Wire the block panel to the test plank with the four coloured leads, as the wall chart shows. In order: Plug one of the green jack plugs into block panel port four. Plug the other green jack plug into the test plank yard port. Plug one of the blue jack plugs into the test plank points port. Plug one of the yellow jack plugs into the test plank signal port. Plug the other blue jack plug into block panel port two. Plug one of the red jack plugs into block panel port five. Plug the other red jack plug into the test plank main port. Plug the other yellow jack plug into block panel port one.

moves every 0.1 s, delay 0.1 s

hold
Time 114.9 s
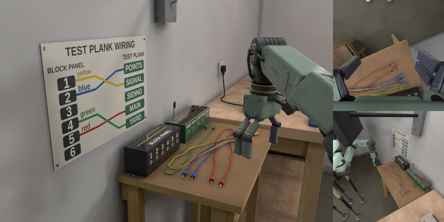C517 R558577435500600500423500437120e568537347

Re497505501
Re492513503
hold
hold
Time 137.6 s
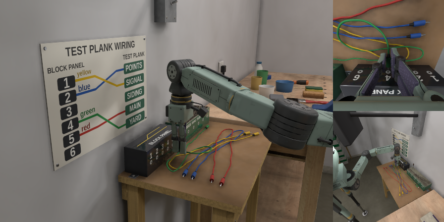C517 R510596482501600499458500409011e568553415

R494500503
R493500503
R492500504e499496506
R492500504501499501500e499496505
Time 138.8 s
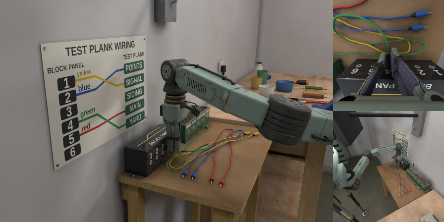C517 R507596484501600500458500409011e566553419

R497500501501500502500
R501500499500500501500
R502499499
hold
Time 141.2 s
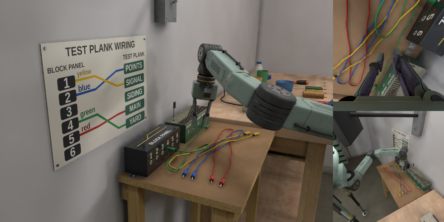C517 R529587519488599500401488506022e563548434

R508506531501526502500e496506516
R506505524501521502500
R504504517501514501500
R502502510501508501500
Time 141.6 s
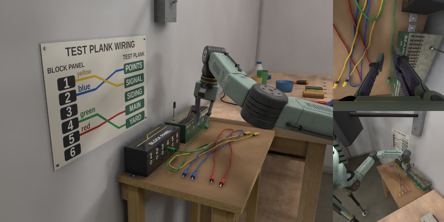C517 R532589530486599506409485539022e561550441

hold
hold
hold
hold
R495510500500500500487
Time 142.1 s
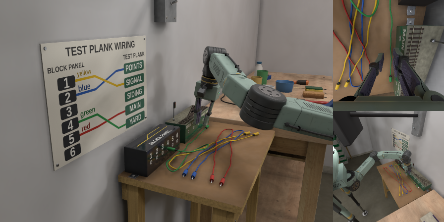C517 R533589532485599507411484543022e561551442

R490520500
R489527501
R492526501
R495523501e498510500
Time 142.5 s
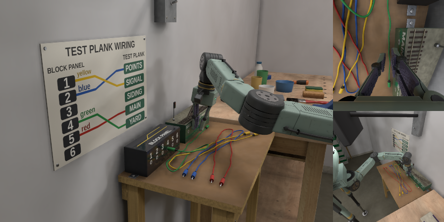C517 R530596532485599507411484543010e560555442

R497517501500500499500e499505500
R500512500498500497500
R502508499497500494500
R504504499496500491500
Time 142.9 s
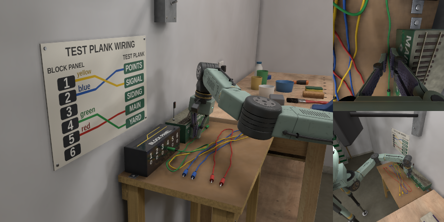C517 R528604532487599506411486543008e559558443

R504502498495500489500
hold
R501502500498500497500
R500502500
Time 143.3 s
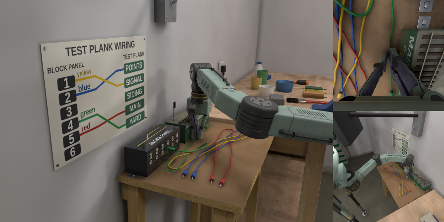C517 R530605532499600501410499544008e559560447

R500502500500500499493
hold
hold
hold
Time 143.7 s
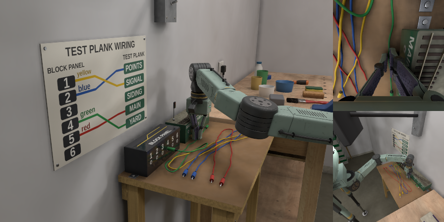C517 R530605532500600501410500543001e559560447

hold
hold
R506497494
R512493487499499500500
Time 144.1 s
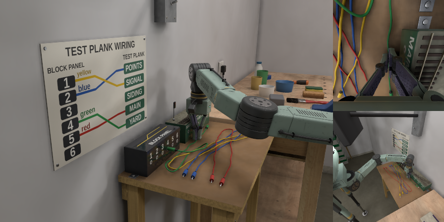C517 R530605532500600500410500544000e559560447

R516491482500497500500
R518493480500494500500e503494478
R518497480500490500500e504495476
R512499487500492500500
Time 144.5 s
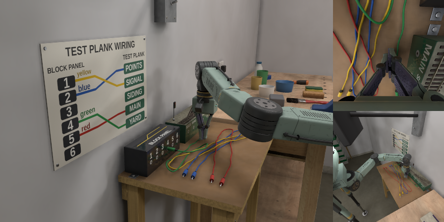C517 R536602525500600500408500540000e560559440

R505500495
hold
hold
R502493512500501501526
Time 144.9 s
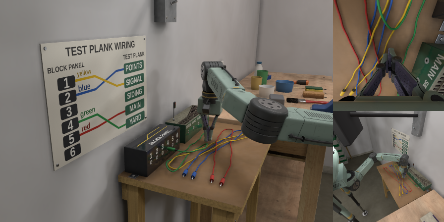C517 R539602522499600500406499533000e560558435

R504486526501501502500
R507480538501502503500
R508480545501503504500e501484539
R508483549501503505500
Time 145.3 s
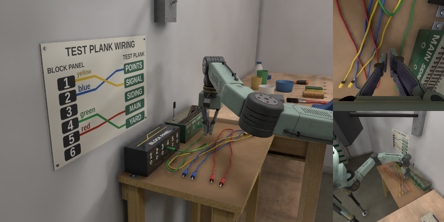C517 R540597531497600501406497534009e560556444

R507488547502502504500
R506493538502502503500
R505496527501502502500
R503498514501501502500
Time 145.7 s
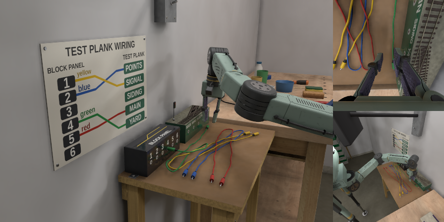C517 R543592550492600503408492538026e561551461

hold
hold
hold
R495512503501501501489e499502499
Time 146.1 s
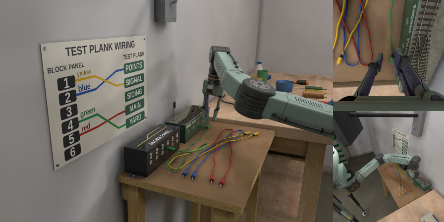C517 R544591553490599504408490539026e561551464

R491523506501502502500
R491529505501502502500
R495526503
R498520500500500499500
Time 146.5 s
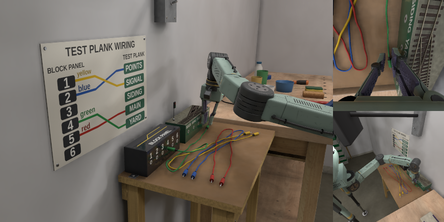C517 R541598555489599505409488540015e561554464

R500514500498500497500
R502508500497500493500
R504504499496500490500
R502502498497500493500
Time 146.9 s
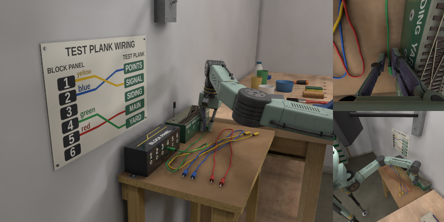C517 R541605555493600503409493541015e560558465

hold
R501501500
R501501500500500500485
hold
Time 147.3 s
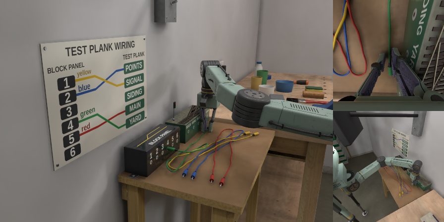C517 R542605555500600500409500541015e560559467

hold
R499500500
hold
hold
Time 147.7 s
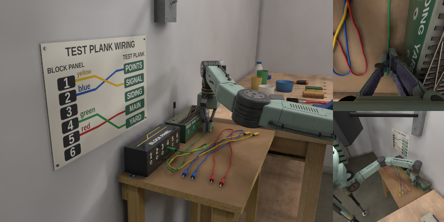C517 R542606555500600500409500541003e560559467

hold
hold
hold
hold
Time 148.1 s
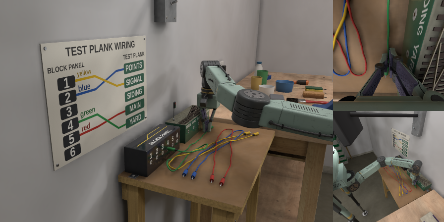C517 R542605555500600500409500541002e560559467

R506498495e499497495
R511497490500502500500e499494488
R513498489
R511501490499502499522
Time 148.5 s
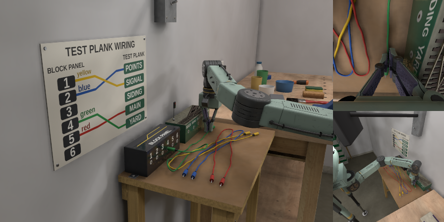C517 R544605553499600500409499542002e560558465

R507502495
hold
R500500500500500500500
hold
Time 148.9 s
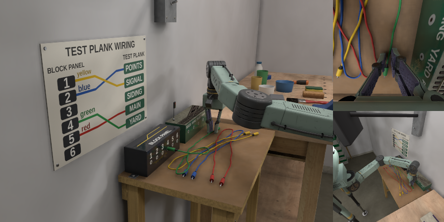C517 R547605550500600500410500543017e560558462

hold
R501499500500500500506
R502490504
R504482509
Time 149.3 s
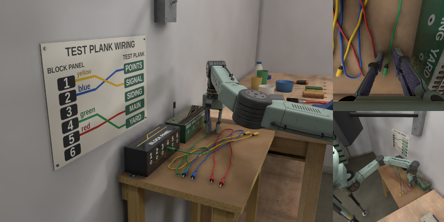C517 R547605550500600500410500543026e560558462

R506480514
R506486515
R504493511
hold
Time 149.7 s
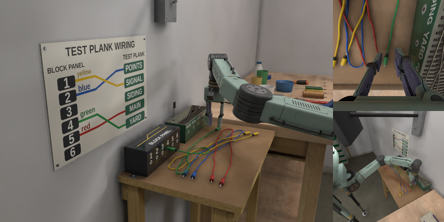C517 R549598555500600500410500543031e561555467

hold
hold
R502501500500507500487
R503503500500513500500
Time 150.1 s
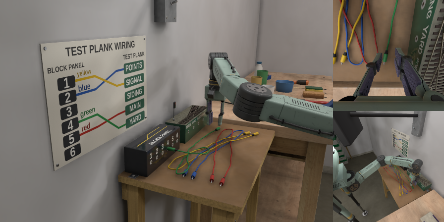C517 R549598556500600500410500543031e561555469

R504509500500514500500e499503498
R503515500500510500500
R502516500500505500500
R500515500
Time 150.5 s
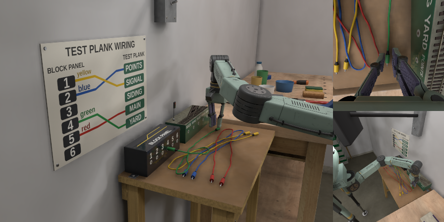C517 R551601556500600500418500558018e561556468

R500509500
hold
hold
R500500500500500500483
hold
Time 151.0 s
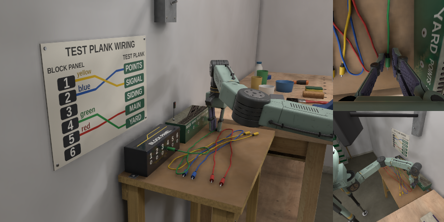C517 R551605556500600500419500559018e560559468

hold
hold
hold
hold
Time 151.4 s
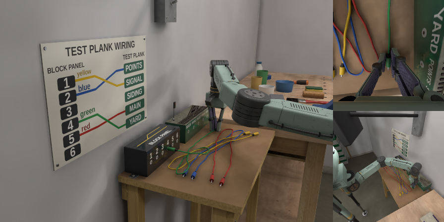C517 R551605556500600500419500559011e560559468

hold
hold
hold
hold
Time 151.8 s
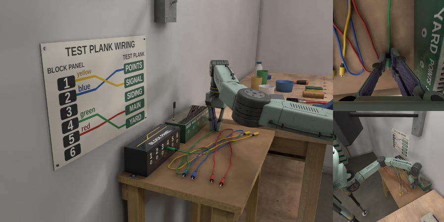C517 R551605556500600500419500559011e560559468

R500487500500495500500
R500475499500489500500
R500468498500480500500e504481500
R499472496500473500500e504481498
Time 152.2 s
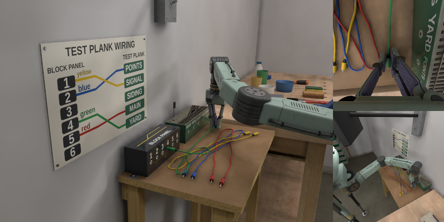C517 R551600556500600500415500553011e561557468

R498479494500468500500e503484495
R499488492500467500500e501490493
R499494491500467500500e500493492
R498497492500467500500e500495491
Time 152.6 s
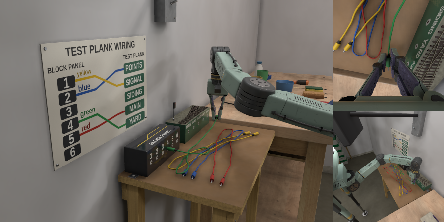C517 R551591554500600500401500513011e562550466

R498498491500466499500e500495491
R498499491500466499500e500495491
R498500491500466500500e501493490
R498500491500466500500
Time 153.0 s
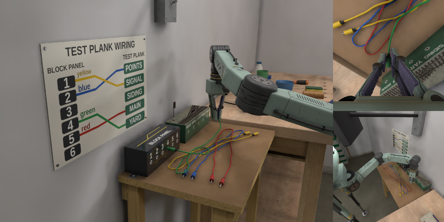C517 R550590550500600500406500466011e562548462

R498500491500467500500
R498501492500467500500
R497504492500467500500e501494491
R496508493500471500500
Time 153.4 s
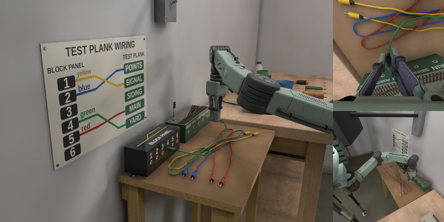C517 R549590547500600500433500426011e562546459

R495513497500481500500
R495518501500491499500
R496513501
R498505500500499500500
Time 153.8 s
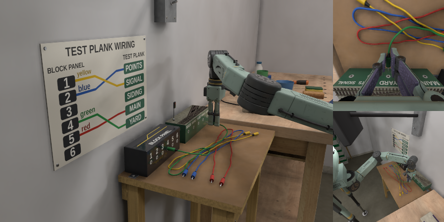C517 R547595545500600500457500410011e562547457

hold
hold
R494500504
R489499507500500501500
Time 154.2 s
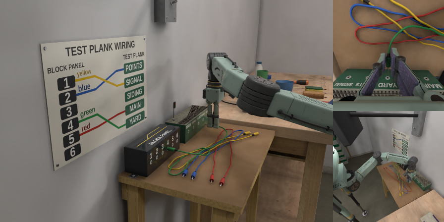C517 R547597545500600500458500409011e562547457

R488499507
R490500506
R491500504
R493500503
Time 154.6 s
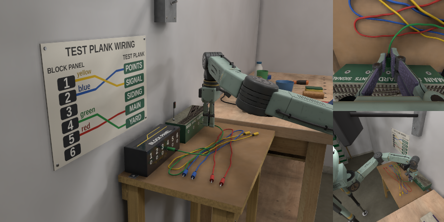C517 R542596548500600500458500409011e562548460

R492500504
R491500505
R488500506501500502500e501499505
R487501507502500503500e501498504
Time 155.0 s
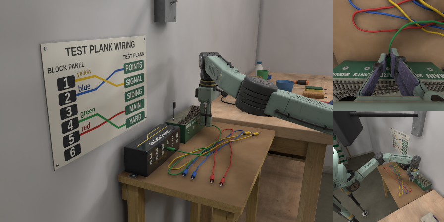C517 R539597549500600499458500409011e562549463

R488501506e501498502
hold
R496500502502500502500
R500500500501500501500
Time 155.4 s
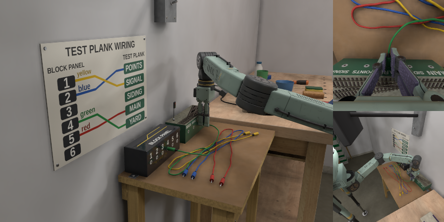C517 R538597550500600500458499409011e562548464

R501499500
hold
R500499500500500500500
hold
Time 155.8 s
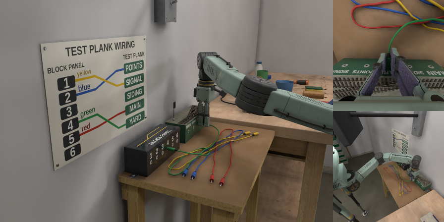C517 R538597550499600500458500409011e562548463

hold
R500500500500500500511
hold
hold
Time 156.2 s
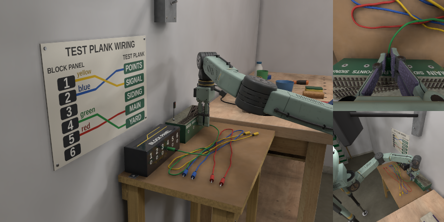C517 R538597550499600500458500409011e562548463

hold
R501498499500499500512
R501487495500497500500
R501477487500494500500
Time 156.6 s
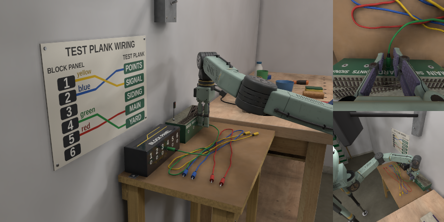C517 R538596550499600500458500409025e562548463

R496478471501485500500e502485473
R491486455500475500500e502486458
R487490444500469500500e503489450
R487490440500467499500e506490448
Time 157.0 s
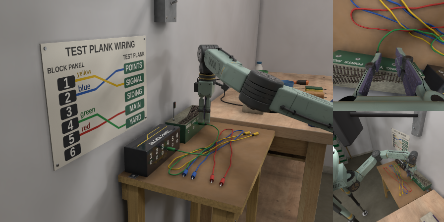C517 R537589538499600500478500402034e563543453

R486492438500466499500e510490448
R486494438500466499500e513491450
R486497439500466499500e515493452
R486499437499465499500e517494454
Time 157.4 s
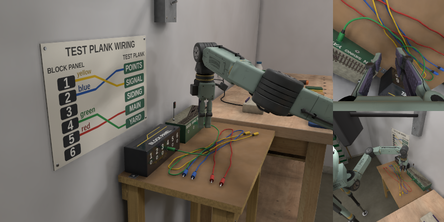C517 R531585514499600501525501403034e567539431

R487502438499466499500e519495457
R487505438499466500500e521497458
R487508438500466500500e522499460
R488509441500468500500e516512464
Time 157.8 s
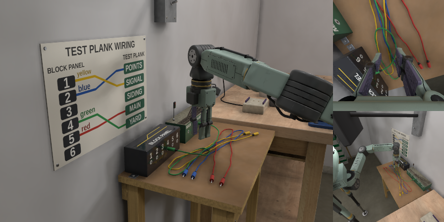C517 R526586487500600500569500428034e575537412

R489509447500471499500e514516468
R491508457500477499500
R494506470499484500500
R497504481499489500500
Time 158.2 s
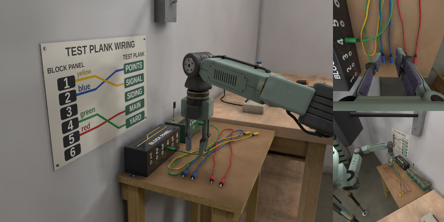C517 R521589466500600501592500461034e581542399

R498502492
hold
R500500500
hold
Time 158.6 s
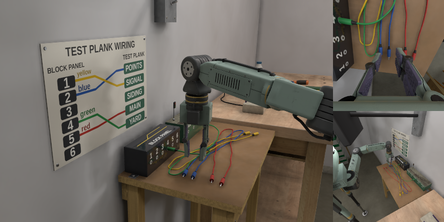C517 R520590460500600500596500470034e583542397

R500502500500500500483
R501512500
R501524499
R501529499e500511494
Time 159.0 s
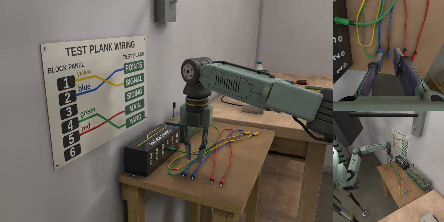C517 R521594460500600500596500470022e583543396

R502527500e500509495
R501520500
R501514500
R500508500
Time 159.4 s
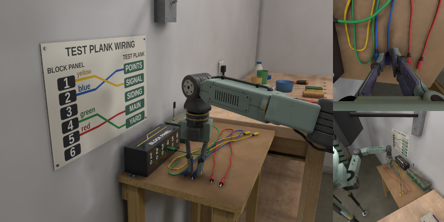C517 R521604460500600500596500470017e583547394

hold
hold
R500499500500500500483
hold
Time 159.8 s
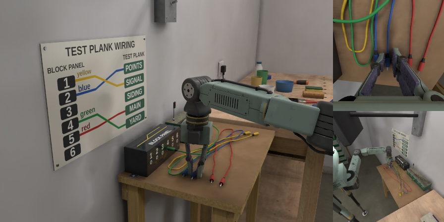C517 R521605460500600500596500470017e583548394

hold
hold
hold
hold
